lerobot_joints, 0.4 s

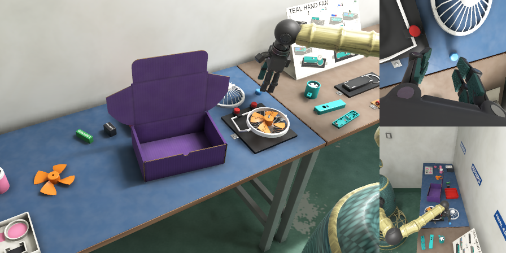R joints 119 51 66 97 102 78 -19, 809 -299 90, 18 4 -98, 87 -48 14, 57. Torso joints 404. Camera -84 554 905, 65 -38 -66, -48 -88 4
{"j1.pos": 119.0, "j2.pos": 50.6, "j3.pos": 66.0, "j4.pos": 97.0, "j5.pos": 102.3, "j6.pos": 78.1, "j7.pos": -19.0, "grip.pos": 51, "t1.pos": 404.5}

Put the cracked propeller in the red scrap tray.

{"j1.pos": 125.2, "j2.pos": 65.6, "j3.pos": 67.8, "j4.pos": 121.0, "j5.pos": 92.5, "j6.pos": 63.8, "j7.pos": 5.8, "grip.pos": 67, "t1.pos": 404.4}
